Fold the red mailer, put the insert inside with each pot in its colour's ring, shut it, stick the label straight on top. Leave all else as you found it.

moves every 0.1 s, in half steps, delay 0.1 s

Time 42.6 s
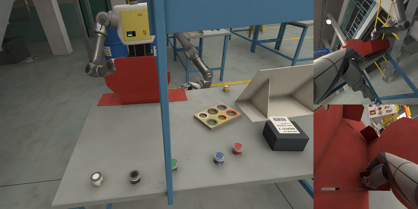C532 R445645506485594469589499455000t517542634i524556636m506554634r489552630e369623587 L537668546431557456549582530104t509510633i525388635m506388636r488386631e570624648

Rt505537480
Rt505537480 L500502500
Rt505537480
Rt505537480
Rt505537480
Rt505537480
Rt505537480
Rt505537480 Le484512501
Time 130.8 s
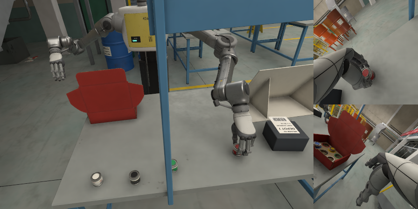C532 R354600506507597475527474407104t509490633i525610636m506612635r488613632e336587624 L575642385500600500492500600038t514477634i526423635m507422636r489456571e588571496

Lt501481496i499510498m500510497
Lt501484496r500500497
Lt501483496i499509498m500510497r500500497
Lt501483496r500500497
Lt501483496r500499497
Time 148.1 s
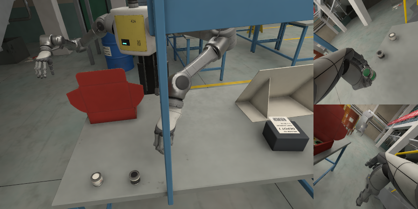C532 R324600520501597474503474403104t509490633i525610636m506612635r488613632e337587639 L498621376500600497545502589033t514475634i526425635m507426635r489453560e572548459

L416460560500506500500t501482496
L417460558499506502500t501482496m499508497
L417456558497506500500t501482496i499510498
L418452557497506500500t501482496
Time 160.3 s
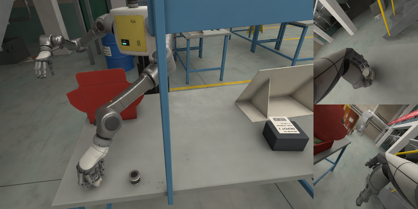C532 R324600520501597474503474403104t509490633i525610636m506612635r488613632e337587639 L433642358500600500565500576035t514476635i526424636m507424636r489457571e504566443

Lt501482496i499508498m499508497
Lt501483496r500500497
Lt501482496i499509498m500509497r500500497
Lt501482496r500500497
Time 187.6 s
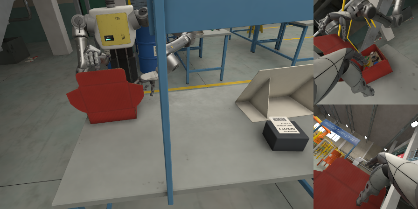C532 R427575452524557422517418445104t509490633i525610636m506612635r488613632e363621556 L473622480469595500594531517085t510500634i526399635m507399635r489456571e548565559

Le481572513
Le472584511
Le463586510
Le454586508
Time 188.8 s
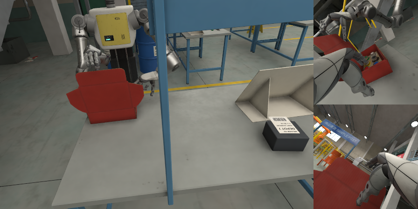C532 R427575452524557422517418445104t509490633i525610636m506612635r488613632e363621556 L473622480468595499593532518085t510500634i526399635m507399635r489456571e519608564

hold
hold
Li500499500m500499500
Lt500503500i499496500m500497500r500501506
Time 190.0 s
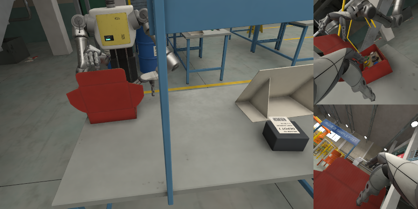C532 R427575452524557422517418445104t509490633i525610636m506612635r488613632e363621556 L473622480469595500594531517104t509510633i525389635m507387635r489390632e517609564

R499530492500498500500e475498497 L496544505500498500500i500506500m499507500r500506499
R496538495e466500499 L495552504t501493501i500508500m500505500
R496532509e463502503 L496540502t501494500m500505500r500505500
R494520528e461502506 L499522502i500500499m500505500
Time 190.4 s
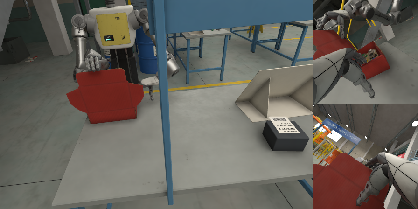C532 R426581451525557422517418445104t509490633i525610636m506612635r488613632e359621556 L473631480468595500593531518091t510503634i525397636m506393635r489395631e516611566

R494508545498500499500e458504509 Lt499503499i500501500m500502500
R495510544490500497500e475518527 Lt499489501i499512501m500509500
R496520529478500493500e498534550 Lt500471501i499521501m500515500
R499530522474500491500i499499500e507536558 Lt501462498i499524500m500517500
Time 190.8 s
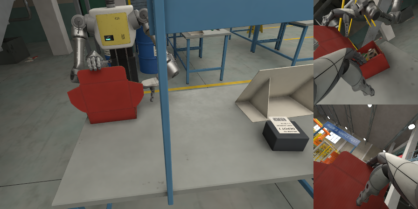C532 R426583459526552419516415450104t509490633i525614634m506612635r488613632e351623560 L472631480467594499593533518083t511496636i525399635m506394634r489398631e515612566

R500536520478498493500e507530555 Lt500475497m500514500r500507500
R500544520485498497500i499494502e498524546 Lt496524498i500494500m500499501r500500501
R500554520492500497500i499490504e487516535 Li500491499r500498500
R500564517i499485506e472510521 Li501490499
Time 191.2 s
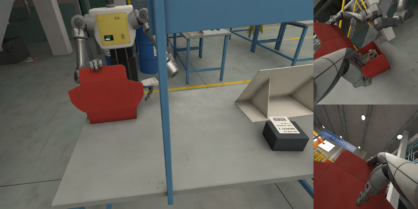C532 R425588465528537411511407465104t509490633i525624630m506614635r488616631e352629571 L472631480467594498593533518066t513482635i524402636m506398635r489400632e515612566

R499572512506500502500i499480507r501495501e471506519
R496564505508498503500i500481506 Lm501504501
R496556505509498504500i500485504 Lm500506501
R497548498514500505500r500501500
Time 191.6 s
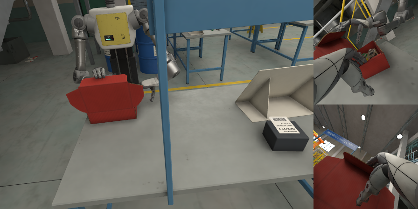C532 R426601467528539412512408463104t509490633i525611635m506613635r489612631e347631576 L473632480467594499593533518089t510499634i525395635m507394635r489397631e515612566

R498544489521500508500 Li500501500m499507502
R498534489520500507500i500494502 Lm499508502
Li500502500
R498506499i500496501 Lm499509501
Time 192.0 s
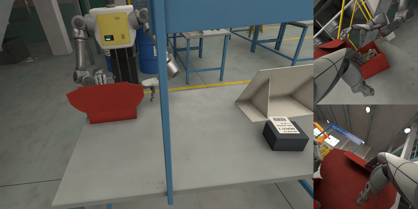C532 R425609466527549417515413454104t509490633i525608636m506615635r489614631e347631577 L473631480467594498593533518088t510499634i525396635m507395635r489397631e515612566

Ri499497501 Li499502500m499509501
Ri499499500m500497500 Lm499509501
R497488508504500501500t501505500i500501499m500495500r500497500 L503498502m499509501
R490462530512500504500t501507501i500499499m500492500r500493500 L512474504m499510501
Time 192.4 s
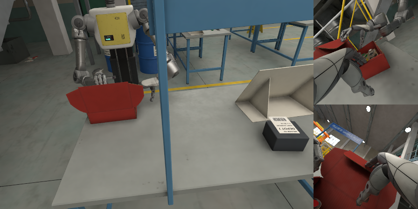C532 R425609466527550417516413453104t509490633i524606637m507613635r489613631e347631577 L472631480467594498593533517087t510499634i524398635m506396635r489397631e515612566

R479450552518500506500t501507501i500497499r500490500e449482478 L522450501500500497500
R469460569520496507500t501506500i500497498m500494500r500495500e432478485 L531436498492500501500m500504500
R458472574518492506500t500503500i500506498m500499500r500498500e424478496 L526442495484502505500m501495499
R453476574518492506500t500506501i500505500m500499501 L515448486478502509500m501493499
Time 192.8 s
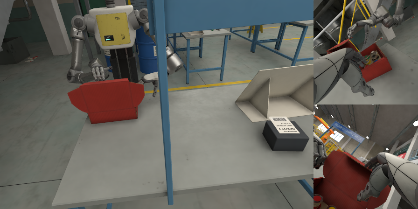C532 R420601478526560425520420443089t510499634i525602636m506605635r489605631e338628574 L478622480467594495593534516082t510499634i524398635m506405636r489397631e519609565

R448480556511486508500t500509501i500499501m500495501r500498500 L504452481476502509500
R442486525499476512500t500510500m500494500 L500452480476502509500
R435490497491470513500t500497499i500500499m500499499 L500454480476502509500
R431492486486466512500i500500499m500501500 L500456480474502511500
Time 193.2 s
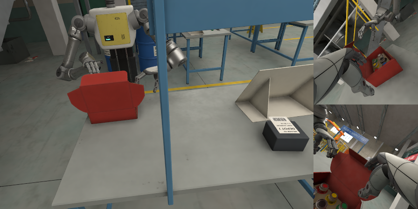C532 R409598487531565431533424444077t512508635i525603637m506600635r489603631e319622576 L479611475460589480590542508085t510499634i524398635m507398635r489397631e520608564

R432492485484466511500i500499499 L500456480474502511500
R433492486483466513500i500496500 L501454481474502511500
R440490483485466514500 L501454481474502511500
R446488475486464512500 L501456481474502511500
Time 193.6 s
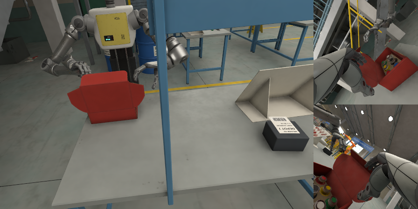C532 R396597484542562433553424463085t510501634i525602636m506602636r489603631e296607578 L479602470453581465587550498085t510499634i524398635m507398635r489397631e519607563

R456486465486464512500 L501456478474502511500
R467482453486466512500 L500456480476502509500
R478480446486466512500 L501456476476500509500
R483478443485466514500 L499456467474502511500
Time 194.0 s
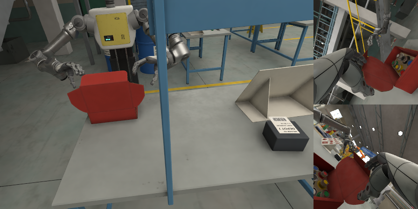C532 R388594476553559439566427486085t510501634i525602636m506602636r489603631e286590573 L478592464446569452583555487085t510499634i524398635m507398635r489397631e518606560

R484478441485466514500e515436426 L492466460478502509500
R484476441486466512500e526444425 L479482455
R484478441488466513500e537450423 L467496461496500502500
R485476439487466515500 L459500478
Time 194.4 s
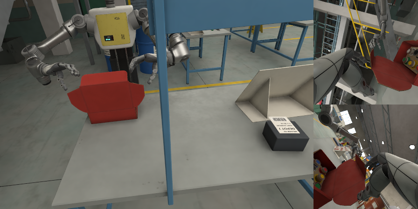C532 R385590463562558447573433512085t510501634i525602636m506602636r489603631e288577559 L475586454442560445579557480085t510499634i524398635m507398635r489397631e514601554

R494478434487468515500 L465502494
R509480424489474512500 L483500503498498499500
R530486433493482510500 L498500503
R554496460496492505500
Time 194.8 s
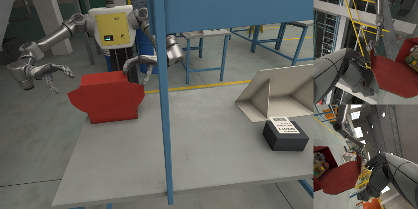C532 R384586448568559456574441534085t510501634i525602636m506602636r489603631e300568541 L469586452443560444580557479085t510499634i524398635m507398635r489397631e510601552

R556502489
R530500503 L499496504
R508498506
R499500504500500500500
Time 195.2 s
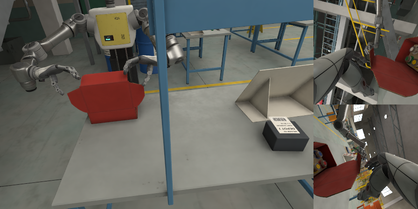C532 R393586445567560456574443536085t510501634i525602636m506602636r489603631e309567534 L469587452443560444580557479085t510499634i524398635m507398635r489397631e510601552

R500500503
hold
hold
hold
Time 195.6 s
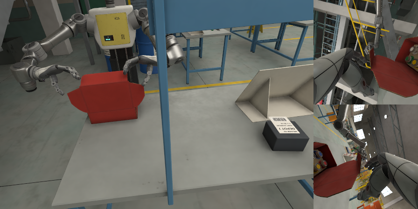C532 R393587445568560457574443536085t510501634i525602636m506602636r489603631e309567534 L469587452443560444580557479085t510499634i524398635m507398635r489397631e510601552

R502496504 L501498506
L502498504
R502498504
R502498504
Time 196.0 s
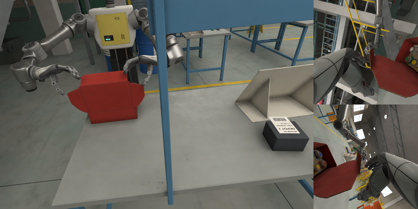C532 R393586445568560457574443536085t510501634i525602636m506602636r489603631e309567534 L469587452443560444580557479085t510499634i524398635m507398635r489397631e510601552

hold
R502498504
R512508504501502498500 L493510500503498502500
R522522504504506498500 L487526498505498504500
R525528506 L487532501
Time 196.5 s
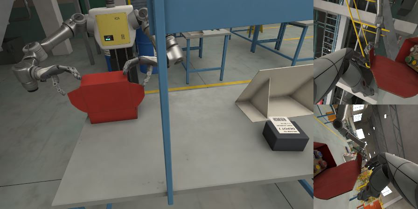C532 R395588445568560456574442535085t510501634i525602636m506602636r489603631e309568534 L468588452443560444579558481085t510499634i524398635m507398635r489397631e510602552

R518526509 L491528506
R511520516504506498500 L495520514504494505500i501500500
R503518520509512494500 L497516520510486510500e482534524
R499514522516516492500 L496514522516480512500i502502501e479540529
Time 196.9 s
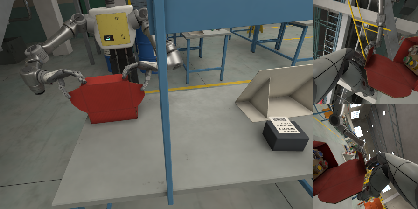C532 R398593447566560455574440530086t510500634i524602636m506602636r489603631e310572536 L467594453442560444578561485086t510500634i524396635m507398635r489397631e508605555

R499514522521520488500i501499500 L496512519518478516500i501503501
R501512518523522485500 L495512516520478520500i501504501
R505512516523522482500i501497500 L493512512518480523500
R507512515521520481500 L492512511517480525500i500505501
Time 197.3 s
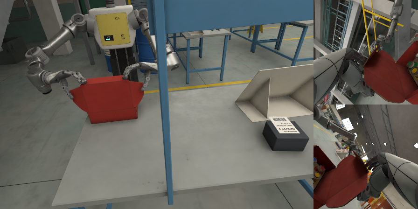C532 R398595451566561455571430509088t510499633i525604635m506602636r489603631e305577542 L466596457443560444570571505088t510501634i525396635m507398635r489397631e504614562

R508512516521520478500i500496501 L491512513517480525500i500505501e481534536
R511510518521520478500 L488512516517480525500t500498500i499506501e494532542
R513510522521520478500t500502501i500495501 L484510518517480525500t500498500e497530545
R519508524518520479500 L479508519515480523500t500498500e494530545
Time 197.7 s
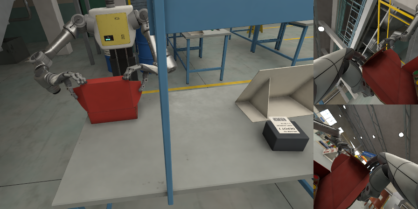C532 R399597454569557455559420488087t510499634i525603635m506602636r489603631e303586548 L464597460441557443555580523087t510500634i525397635m507398635r489397631e501621570

R525506526518520479500i500495500 L473506520513482522500i500506501e492528544
R529500521520520483500t500501500i500497500r500499500 L469502515516482519500e492520534
R529494514523520489500t500506501i500496501m500499500r500495500 L470496507521482515500e493512520
R526488505526520495500t500508501m500498500 L473490500524482511500t500497500e492504504
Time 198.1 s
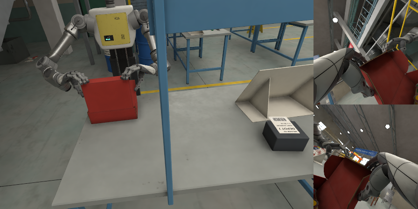C532 R403598458570555454545416469087t510499634i525601635m506602636r489602631e305597556 L459598463440555441539584539086t510501633i525399636m507398635r489397631e500626579

R523484499527520497500t500508501r500496500 L478486496525482506500e490498493
R514486501517514500500t500506500 L487488498518486503500t500497501e490498490
R508494503507504500500t500505500 Lt500497501i500503500
Rt500504500r500499500 Li500502500
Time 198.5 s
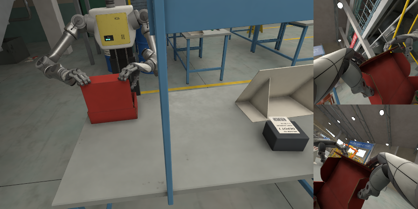C532 R407596458565561455540422452080t511504635i525599636m506600636r489597631e305597555 L456596462444561444530578555085t510500634i525400636m507398635r489397631e499627579

R503496502500500500500t500504500i500497500m500498500r500498500
Rt500504500 Li500501500
Rt500502500i500498500m500499500
R502498501500502500500t500504500i500498500m500499500r500499500 Li499500500m500502500r500502500
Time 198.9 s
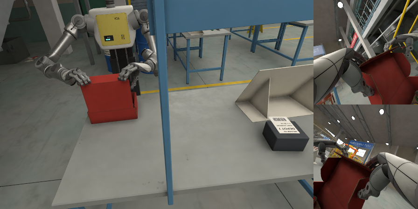C532 R407596458565561455540422452078t511504634i525598636m506599636r489596631e305596554 L456596462444561444530578555085t510500634i525400636m507398635r489397631e498627579

R503498502501510508500t500505500i500497500 L496496502503490492500t501495500i500499500m500505500r500506500e494498495
R506496502503520520500t500505500m500498500r500499500 L494496501507480483500t501496500m500505500e486500495
R506496502505524524500t500505500i500496500r500498500 L493496502510476480500t501496500m500500501r500504500e482498491
R505498504505524524500t500505500i500495500m500497499 L493498502509476477500t500499500m500501500r500502500e482498487
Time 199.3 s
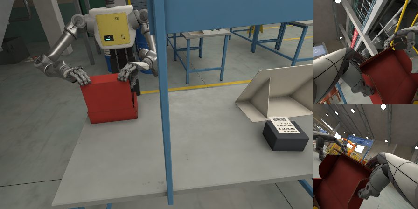C532 R407595457555567450541426447077t511506634i525599636m506599636r489595631e304594553 L456596462454567441531574560083t511498634i525398635m507400635r489403631e497627579

R506504509505510524500t500504500 L492502507511488478500t500485501i499509501m500505500
R508512516508496523500t500504500m500497500 L492508514511502481500t500485500
R509518522511482518500t499503500 L490516520511518486500t500493500i500507501m500504500
R508524526511470513500t499502500 L489524522513530489500t499501500i501505501
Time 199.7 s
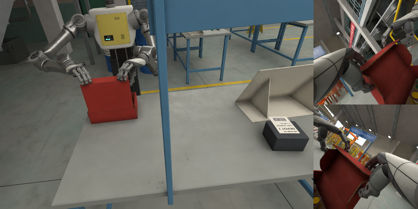C532 R407595460542575450549434443075t512509634i524600635m506600635r489594631e302585548 L455595464467575443537566565073t512488634i523398635m506399635r489404631e497626577

R504534528508466506500t499502500i500492501m501495500 L491534526509534494500t498504500m501505500
R502544531504468501500t499503500i500489501m501493500r500498500 L492542531506532499500t499498500i500513501m501508500r500502500
R501550536501470498500t500505500 L491548536503532502500t500495500i500513502m501507500r500504500
R503550537500470497500t500506500 L489550534500532503500t500495500
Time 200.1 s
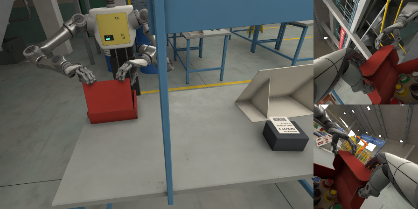C532 R407599468552576461561435455074t512509634i525599635m506597635r489592631e296577549 L453600472457576452552565556075t512492634i524397635m506403635r489405631e510623578

R499540534500470497500t500505500i500495501m500497500r500497500 L494542535498530503500t500494500i501504501
R498538536500472500500t500506500i500495501m500497500r500496500 L498538536499528502500t500495500i501502500
R497538530502472504500t500505500i500495500m500497500 L499536532502530497500t500494500i501503500m500501500
R498538523504468508500t499496500i500502500m500501500r500505500 L501536523505532494500t500497500i500505500m500502500r500502500
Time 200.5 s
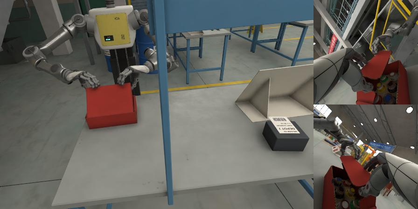C532 R408608475560574472568433469062t513514634i525591636m506592635r489589631e294577551 L452609478446575461561567543067t512487635i525403636m506406635r489408631e519621584

R497534515504468511500t499492500i500505500m500503500r500508500 L503534517507532490500t499507499i500501500m500499500r500496500
R496526509504472511500i500507500m500504500 L503528512507528490500
R498512506504484508500i500503500 L502512507505516494500
hold
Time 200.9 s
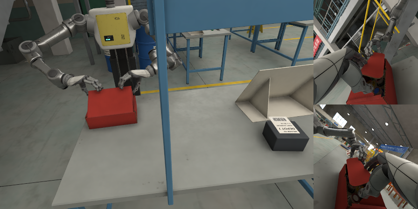C532 R407615478560579486577438483072t511507634i525596636m506595635r489596631e296568544 L452615482444579475572561531072t512492634i525404636m506405635r489405631e526616580

Ri500499500
Rm501499500
R499502502499496502500 L500502503501504498500i500502499
R499504502500494503500 L500504503501506498500
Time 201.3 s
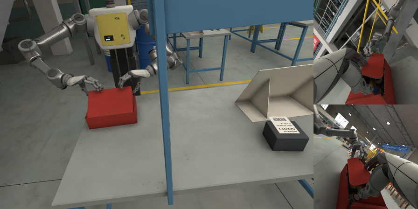C532 R407615478559579487578439483073t511507634i525596636m506597635r489596631e297566543 L452615482444580476573561531073t511493634i525404636m506405635r489404631e526615579

Rm500498500
Li500500501
R500500503
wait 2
Rm500497500 Li499500500
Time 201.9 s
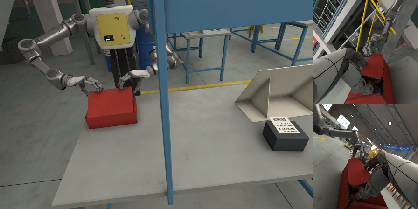C532 R407616478559580489579440485073t511507634i525596636m506596635r489596631e298565542 L452616482444580478574560529072t511493634i525405636m506404635r489404631e526614578

R500502500 L499500502
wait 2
R499496502t500498500i500502500m500499500r500502500 L500500500i500499499
R489472494501506506500
R478448486503512510500m500501500
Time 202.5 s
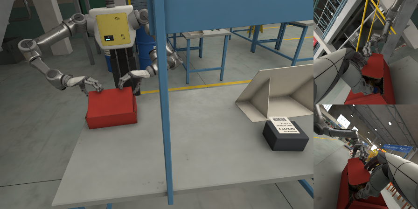C532 R407616478559580489579440485074t511506634i525596636m506596635r489596631e298565542 L452616482444580478574560529072t511493634i525405635m506405635r489404631e526614578

R485446484507518515500m500502500
R496460485509526519500
R503470485507528520500
R503472485507530520500 Li500500501
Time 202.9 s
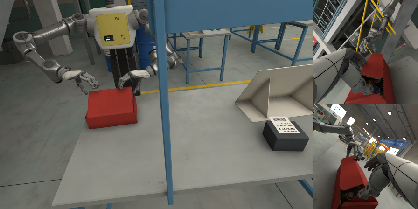C532 R403607474549586485581449471076t511505634i525598636m506597635r489598631e295552541 L452616482444580478574560529073t511493634i525404635m506404635r489404631e526614578

R505474486507530520500
R507478490509532519500 Li500501501
R512484497507532518500
R519490501507534515500
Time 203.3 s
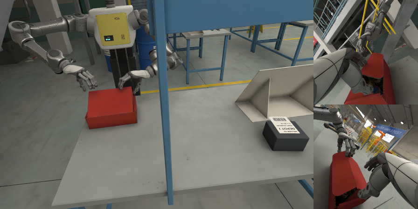C532 R404603471532593482578463450076t511505634i525598636m506597635r489598631e299536537 L452616482444580478574560529073t511493634i525404636m506404635r489404631e526614578

R527500510507536510500
R534508518505536506500 L499500502501500498500
R538512523504536505500
R539514524502536504500e549514467
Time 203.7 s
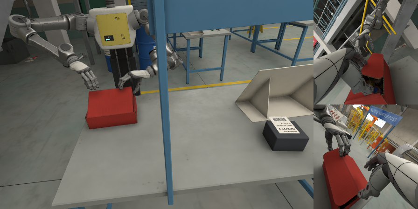C532 R408603472520596480565472430076t511505634i525598636m506597635r489598631e305530533 L452616482444580478574560530073t511493634i525404636m506404635r489404631e526614578

R541516525502536504500e559514464
R541520525502536504500e564520463 Li500501499
R540534520502524504500e559530467
R538544513500512503500e550540472
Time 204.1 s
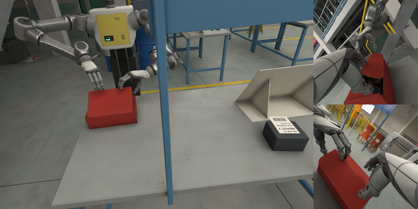C532 R416607476512597478544475414076t511505634i525598636m506597635r489598631e316533526 L452616482444580478574560530073t511493634i525404636m506404635r489404631e526614578

R523534509 L499498502i500502500
R508512506
R500500503500500500500
hold
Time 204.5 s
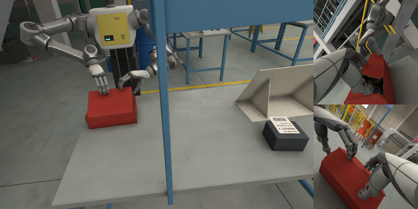C532 R421613478510597478540476412076t511505634i525598636m506597635r489598631e323539522 L452616482444580478575560530073t511493634i525405635m506404635r489404631e526614578

Rm500498500r500498500 L503494502t500501500i499501501m500499500
R498500499498500499500t500503500i500496500m500495500r500495500 L526464512499500502500t500502500i499499501m500498500r500498500
R498502496497500498500t501506500i500493500 L547434527498500503500i499498500
R499504494496500499500t502509500i500490500m500495500r500495500 L547442562494498511500i500498500
